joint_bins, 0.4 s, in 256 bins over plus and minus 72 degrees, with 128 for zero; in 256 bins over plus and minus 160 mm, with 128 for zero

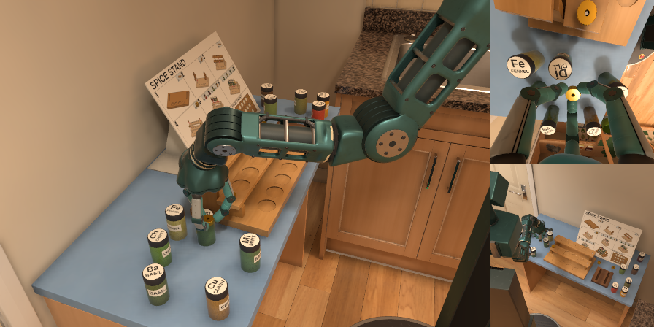R joints -5 21 79 -30 -74 -131, 550 -10 101, 0 0 -100, -74 67 0, 20, tips 0 -17 152, 16 9 152, -17 10 152. Torso joints 829. Base. Camera 446 626 680, 3 -82 -57, -100 -2 -3

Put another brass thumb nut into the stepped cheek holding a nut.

143 135 133 127 116 127 9 128 128 128 128 128 128 128 128 128 128 128 128 128
